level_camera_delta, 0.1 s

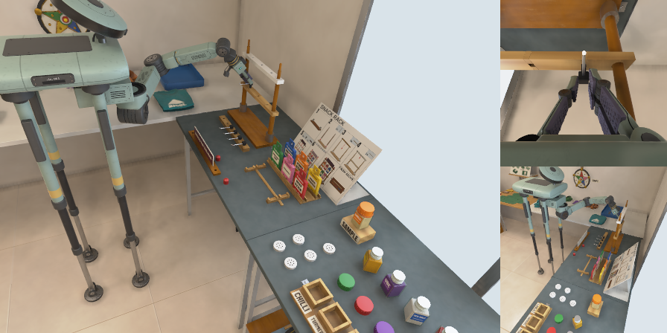R 61 730 1665, 58 76 28, -43 0 90, 17. Base. Camera 1772, 6 62 78, 100 -9 0

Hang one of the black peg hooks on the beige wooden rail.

R499503500500500500483 B500500500
